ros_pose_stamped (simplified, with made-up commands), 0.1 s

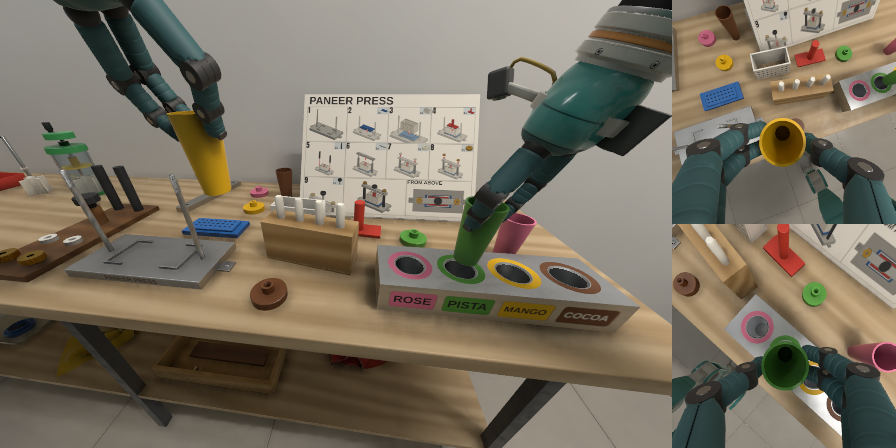R 452 -151 142, 24 22 -95, 67 -74 0, 34, tips 0 -26 145, 12 26 147, -12 24 146. L 432 170 241, 35 -15 -92, -41 -91 -1, 34, tips 0 25 144, 12 -26 146, -12 -25 146. Base. Head 5 30. Camera 198 8 264, 86 8 -50, 9 -100 0
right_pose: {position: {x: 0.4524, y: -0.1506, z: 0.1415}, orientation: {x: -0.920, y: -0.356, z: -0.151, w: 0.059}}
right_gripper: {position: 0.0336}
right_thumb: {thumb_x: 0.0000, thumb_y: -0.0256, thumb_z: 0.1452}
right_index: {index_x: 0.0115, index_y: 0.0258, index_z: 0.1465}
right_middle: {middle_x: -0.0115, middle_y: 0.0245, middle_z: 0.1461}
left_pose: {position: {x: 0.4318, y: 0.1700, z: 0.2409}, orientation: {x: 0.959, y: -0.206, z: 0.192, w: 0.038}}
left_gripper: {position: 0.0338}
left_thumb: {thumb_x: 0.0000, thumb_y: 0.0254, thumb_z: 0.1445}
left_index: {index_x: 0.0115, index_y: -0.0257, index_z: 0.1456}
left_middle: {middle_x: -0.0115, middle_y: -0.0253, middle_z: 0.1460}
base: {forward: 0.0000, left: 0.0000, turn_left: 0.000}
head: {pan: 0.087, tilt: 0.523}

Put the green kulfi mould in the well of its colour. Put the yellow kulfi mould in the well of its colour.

right_pose: {position: {x: 0.4543, y: -0.1496, z: 0.1225}, orientation: {x: -0.923, y: -0.353, z: -0.146, w: 0.055}}
right_gripper: {position: 0.0184}
right_thumb: {thumb_x: 0.0000, thumb_y: -0.0111, thumb_z: 0.1408}
right_index: {index_x: 0.0115, index_y: 0.0148, index_z: 0.1436}
right_middle: {middle_x: -0.0115, middle_y: 0.0126, middle_z: 0.1430}
left_pose: {position: {x: 0.4321, y: 0.1699, z: 0.2408}, orientation: {x: 0.958, y: -0.210, z: 0.191, w: 0.039}}
left_gripper: {position: 0.0188}
left_thumb: {thumb_x: 0.0000, thumb_y: 0.0086, thumb_z: 0.1389}
left_index: {index_x: 0.0115, index_y: -0.0122, index_z: 0.1419}
left_middle: {middle_x: -0.0115, middle_y: -0.0123, middle_z: 0.1418}
